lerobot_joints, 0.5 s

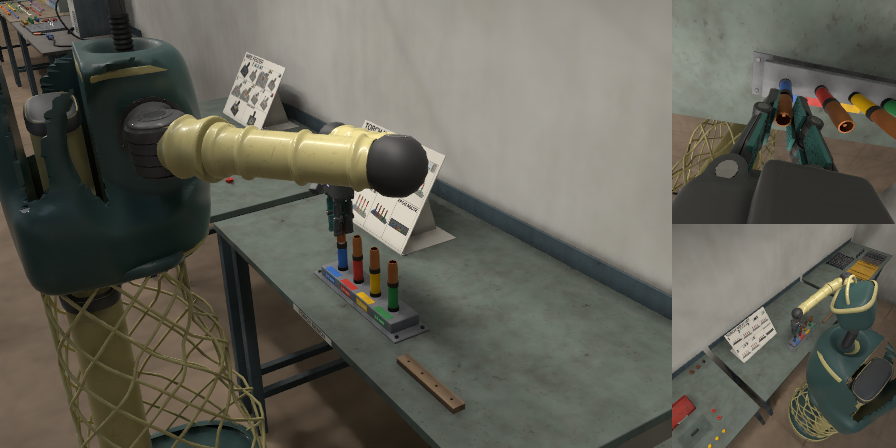R joints 93 51 73 137 81 79 -94, 492 -135 161, 0 0 -100, 1 -100 0, 21. Torso joints 785. Base. Camera -103 -1698 957, 32 85 -43, 93 -37 -5
{"j1.pos": 93.3, "j2.pos": 50.6, "j3.pos": 73.1, "j4.pos": 136.5, "j5.pos": 80.8, "j6.pos": 78.5, "j7.pos": -94.2, "grip.pos": 19, "t1.pos": 785.1, "forward.pos": 0.0, "left.pos": 0.0, "turn_left.pos": 0.0}

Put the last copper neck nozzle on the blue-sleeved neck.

{"j1.pos": 92.7, "j2.pos": 50.5, "j3.pos": 72.4, "j4.pos": 136.1, "j5.pos": 79.6, "j6.pos": 78.0, "j7.pos": -94.2, "grip.pos": 11, "t1.pos": 784.5, "forward.pos": 0.1, "left.pos": 0.0, "turn_left.pos": 0.0}
